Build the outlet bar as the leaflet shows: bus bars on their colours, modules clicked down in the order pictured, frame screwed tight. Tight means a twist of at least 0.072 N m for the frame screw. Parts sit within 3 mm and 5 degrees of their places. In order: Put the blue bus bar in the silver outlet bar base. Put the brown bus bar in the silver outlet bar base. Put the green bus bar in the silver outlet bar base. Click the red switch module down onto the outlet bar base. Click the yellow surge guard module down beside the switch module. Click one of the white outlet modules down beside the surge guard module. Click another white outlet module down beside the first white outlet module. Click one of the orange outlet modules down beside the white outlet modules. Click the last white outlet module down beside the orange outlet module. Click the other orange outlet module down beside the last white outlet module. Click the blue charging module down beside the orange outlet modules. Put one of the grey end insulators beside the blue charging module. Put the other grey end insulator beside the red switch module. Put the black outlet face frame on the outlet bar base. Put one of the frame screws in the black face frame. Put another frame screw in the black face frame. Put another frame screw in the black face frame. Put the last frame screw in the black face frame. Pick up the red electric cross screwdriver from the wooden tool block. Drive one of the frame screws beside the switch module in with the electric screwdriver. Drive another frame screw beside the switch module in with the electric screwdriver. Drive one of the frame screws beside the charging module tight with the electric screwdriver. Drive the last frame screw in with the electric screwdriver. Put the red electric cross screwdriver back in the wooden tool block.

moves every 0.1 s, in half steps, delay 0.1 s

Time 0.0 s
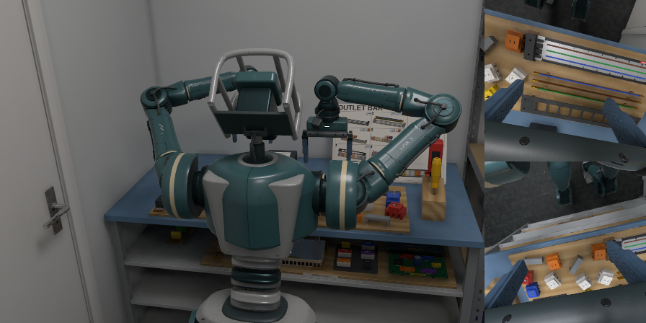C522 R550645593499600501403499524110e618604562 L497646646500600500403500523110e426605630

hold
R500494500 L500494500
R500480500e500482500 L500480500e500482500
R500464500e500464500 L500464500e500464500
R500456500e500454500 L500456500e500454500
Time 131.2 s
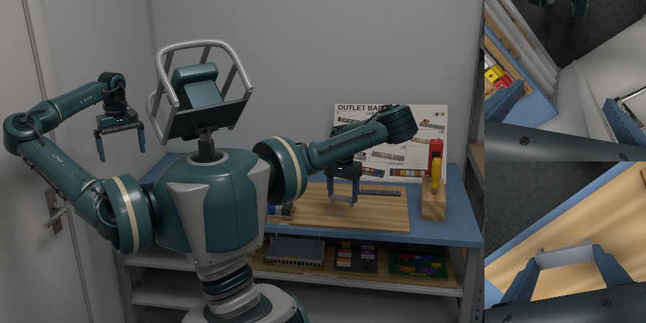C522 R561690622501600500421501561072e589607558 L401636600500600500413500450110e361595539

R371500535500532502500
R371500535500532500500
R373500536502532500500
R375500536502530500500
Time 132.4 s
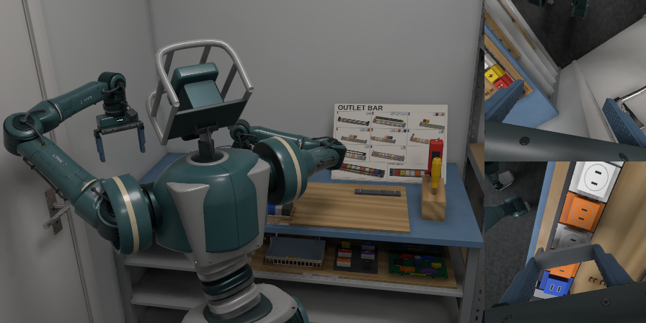C522 R481689644501600499477501597072e553654632 L401636600500600500413500450110e361595539

R371500535501530502500e384472551
R371500535501530502500e381482538
R371500537501532502500e374492526
R371500535501532502500
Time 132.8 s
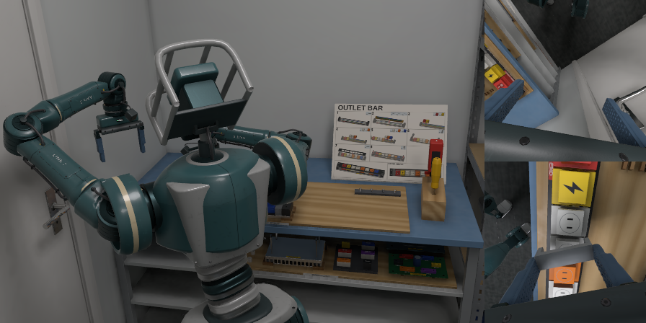C522 R454689652501600500499500600072e527650641 L401636600500600500413500450110e361595539

R371500535501530502500
R378500535501528502500
R391502532501524502500
R411512527501518502500
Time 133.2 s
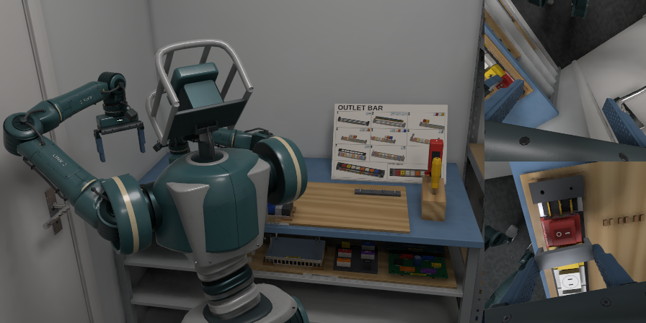C522 R429689659501600500520500598072e501648640 L401636600500600500413500450110e361595539

R437530519501510502500
R466536512
R486522507
hold
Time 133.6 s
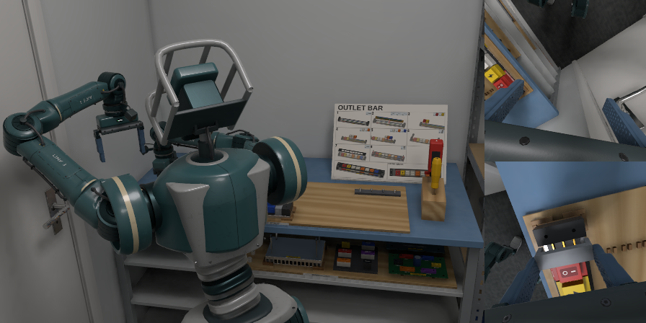C522 R420694661501600500524500597072e491648637 L401636600500600500413500450110e361595539

hold
hold
R502502499
R505504495
R508506494
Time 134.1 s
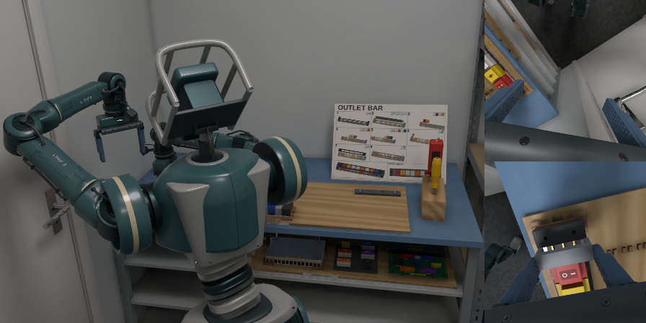C522 R420694661500600500524500597072e491648637 L401636600500600500413500450110e361595539

R507508498
R502510500
R500512500
R498512500
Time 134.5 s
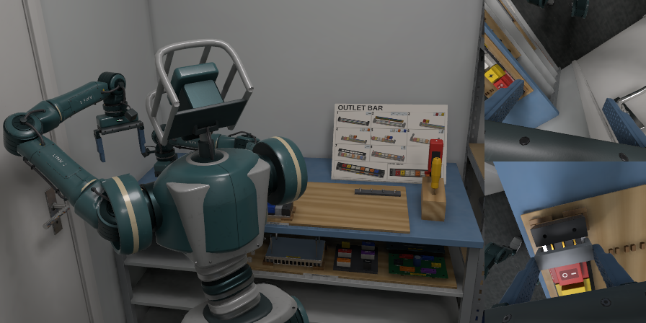C522 R421696660500600500524500597072e493650637 L401636600500600500413500450110e361595539

R500512500
R500512500
R500512500
R498512500
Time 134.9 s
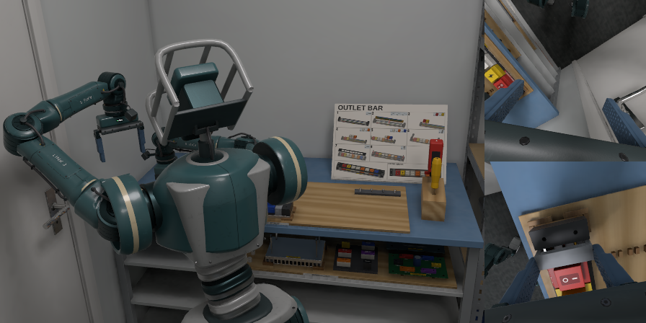C522 R421699660500600500524500597072e493651637 L401636600500600500413500450110e361595539

R498512500
R500512500
R500510500
R500510500
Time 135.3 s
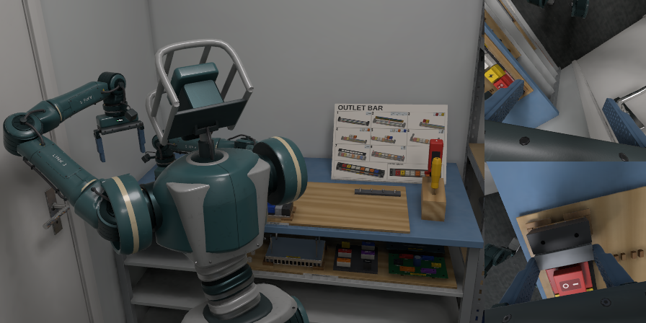C522 R421701660500600500524500597072e493652637 L401636600500600500413500450110e361595539

R500512500
R500512500
hold
hold
R500502502
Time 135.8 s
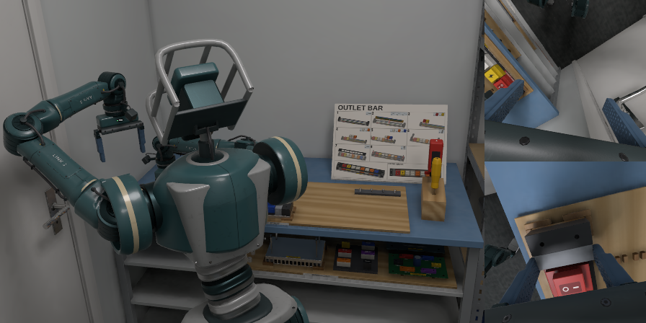C522 R421702660500600500524500597072e493652637 L401635600500600500413500450110e361595539

hold
hold
hold
R500500500
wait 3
R500500500500500500513
hold
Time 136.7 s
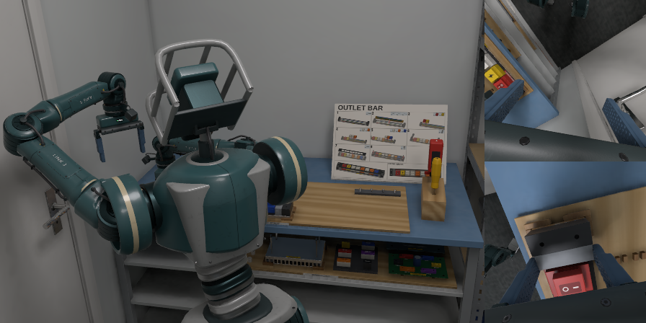C522 R421702660500600500524500597072e493652637 L401636600500600500413500450110e361595539

hold
hold
hold
R500484500
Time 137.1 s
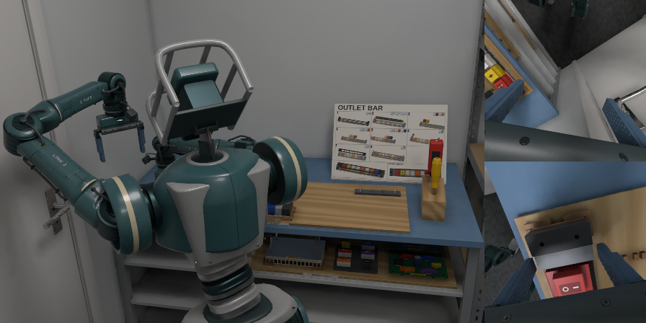C522 R421702660500600500524500597085e493652637 L401636600500600500413500450110e361595539

R500458500500500500511
R523450516
R560466540
R590486560
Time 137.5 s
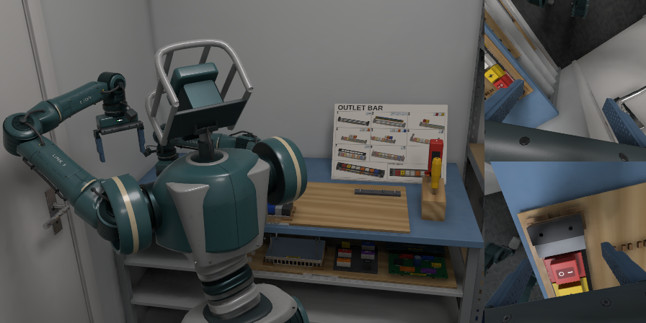C522 R427694664500600501524499597096e497649639 L401636600500600500413500450110e361595539

R597494566
R597498566
R597500566
R597500566
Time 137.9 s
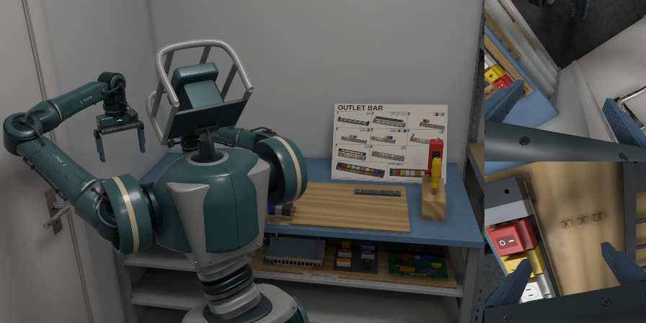C522 R447694678500600500524500597096e513648641 L401636600500600500413500450110e361595539

R597500566
R595500565
R593500565
R584508558
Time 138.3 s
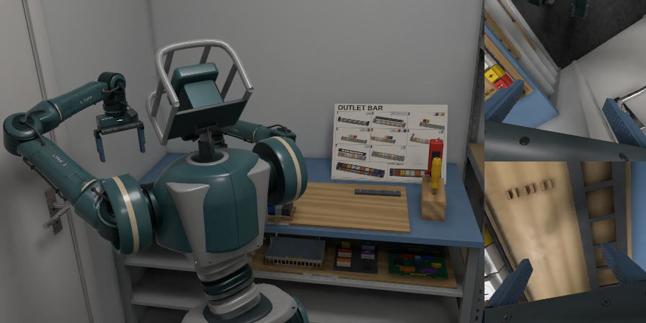C522 R467694692500600500524500597096e523647642 L401636600500600500413500450110e361595539

R572518549
R559528538
R546532530
R528526519
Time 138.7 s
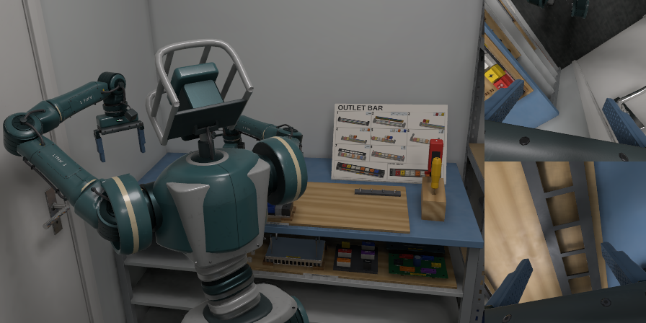C522 R480699700500600500524500597096e527647641 L401636600500600500413500450110e361595539

R510514509
hold
hold
R500504498
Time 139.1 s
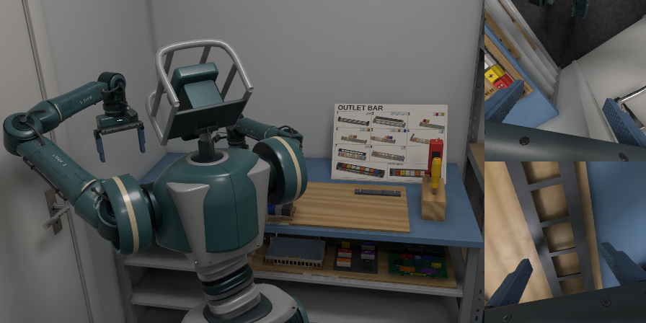C522 R482700701500600500524500597096e527648641 L401636600500600500413500450110e361595539

R499524498
R499542496500500500460
R499534496500500500460
R500514498500500500460
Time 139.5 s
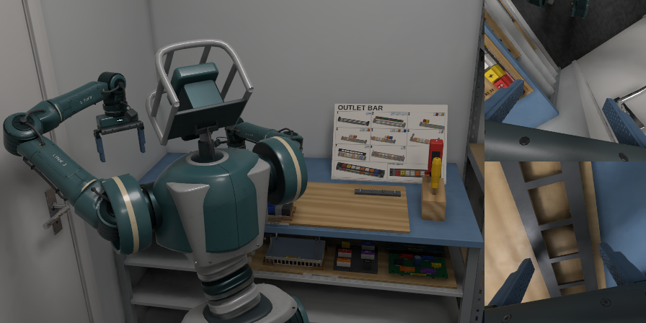C522 R482707701500600500524500597082e527651641 L401636600500600500413500450110e361595539

R500500500500500500460
R500498500500500500490
R500498500500500500490
R500496500500500500490
R500486500
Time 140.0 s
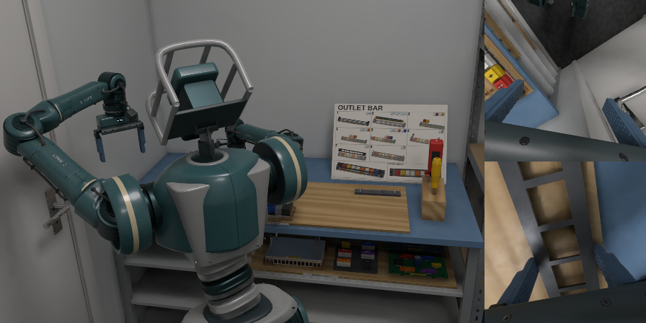C522 R482707701500600500524500597076e527651641 L401636600500600500413500450110e361595539

R500470500
R500452500
R498442493
R491454461
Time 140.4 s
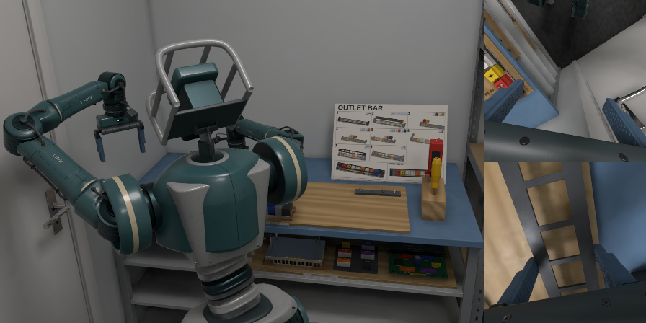C522 R481698700500600500524500597076e528647641 L401636600500600500413500450110e361595539

R482474425
R475490395
R470494381
R470496375
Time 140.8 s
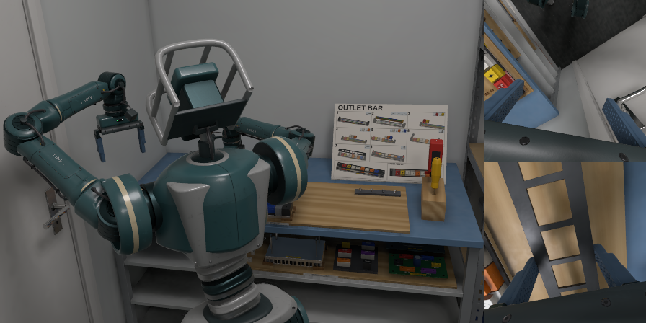C522 R477695681500600501524499597076e539648639 L401636600500600500413500450110e361595539

R471498377
R473502388
R476504401
R480506417
